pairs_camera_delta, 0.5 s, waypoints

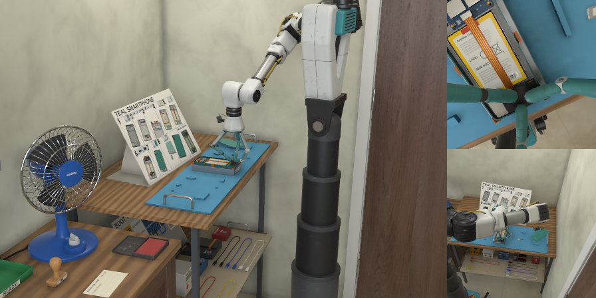R 38 65 2245, 0 95 32, 98 -6 21, 12, tips 0 -12 167, 11 6 167, -10 6 167. Base. Camera 809, 1 -95 -32

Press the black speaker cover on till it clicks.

position x=+0 y=+12 z=+3 grip=+1 thumb thumb_x=+0 thumb_y=+0 thumb_z=+0 index index_x=+0 index_y=+0 index_z=+0 middle middle_x=+0 middle_y=+0 middle_z=+0 | base forward=+0 left=+0 turn_left=+0.0
